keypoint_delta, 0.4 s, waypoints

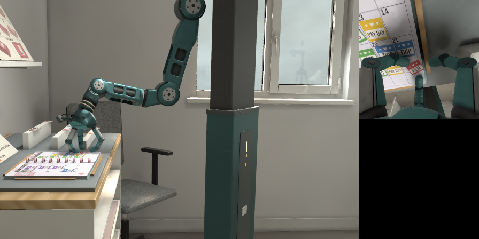R -350 322 1593, -1 100 4, 60 -2 80, 45, tips 0 -31 136, 26 15 137, -27 16 137. Base. Camera 1205, 0 12 99, 100 -2 0

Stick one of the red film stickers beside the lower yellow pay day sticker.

R500504500503499504497499496t500503500i497498500m504498499 B500500500
